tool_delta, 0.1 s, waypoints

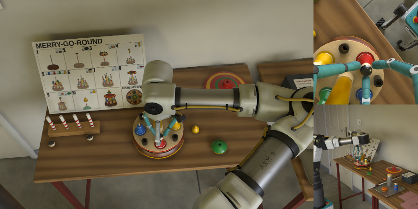R -27 864 484, -1 100 -4, -91 -3 -41, 23, tips 0 -17 198, 16 10 198, -15 9 199. Base. Camera 979, -4 81 58, 100 4 0

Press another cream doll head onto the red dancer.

R500500500500500500505t500498500i501500500m498501500 B500500500
